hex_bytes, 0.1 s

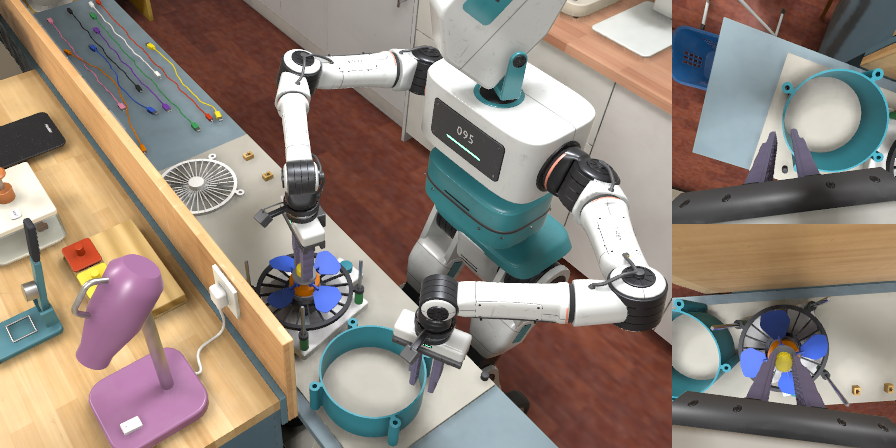R -62 1122 945, -1 100 0, -40 -1 92, 29. L 174 1153 691, 0 100 0, -89 0 45, 26. Base. Camera 1272, 0 72 69, 100 -1 0

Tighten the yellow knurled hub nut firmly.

8018008007FB7E6AAFFFF800800800800800800CCA800800800
